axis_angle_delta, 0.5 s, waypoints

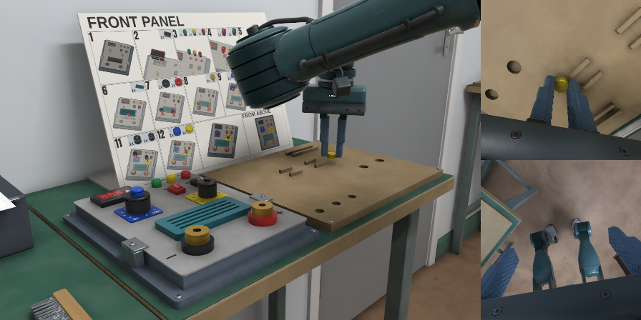R 412 -63 270, 0 0 -100, 0 -100 0, 110. L 455 291 27, 0 0 -100, 44 90 0, 17. Base. Camera -338 581 269, 94 -14 -30, -15 -99 -1

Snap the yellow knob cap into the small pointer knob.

right position: 0.0 0.0 0.0
left position: -10.9 15.3 4.6; rotation: -0.14 0.93 0.33 0.2; gripper: 0.0
base: 0.0 0.0 0.0
